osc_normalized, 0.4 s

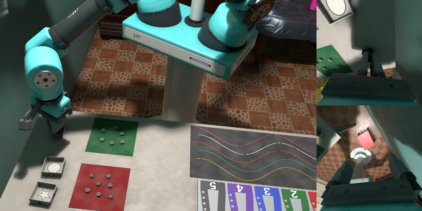R 642 -328 262, 0 0 -100, 0 -100 0, 94. L 727 -40 41, 0 0 -100, 0 -100 0, 11. Camera 1165 515 758, -64 -35 -69, -53 85 6

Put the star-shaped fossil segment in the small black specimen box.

[0.000, 0.000, 0.000, 0.000, 0.000, 0.000, -1.00, 0.001, -0.002, -0.068, 0.000, 0.000, 0.000, 0.82]
